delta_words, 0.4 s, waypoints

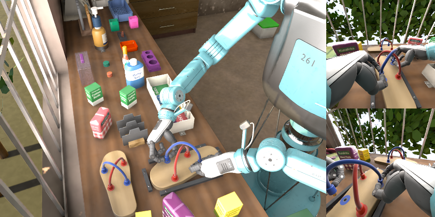R 12 681 460, 34 68 -65, -87 -5 -50, 6, tips 20 31 106, 19 59 108, 7 45 62. L 108 648 431, -34 75 57, 86 0 52, 3, tips 18 -33 107, 18 -58 108, 7 -45 63. Base. Camera 707, 0 69 72, 100 0 0

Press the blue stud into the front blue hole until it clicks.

R right 1 up 16 away 1 tipaway 0 open 6t498498500i499506500m500500508 L right 0 close 2t502481489i504518488m500500500 B500500500
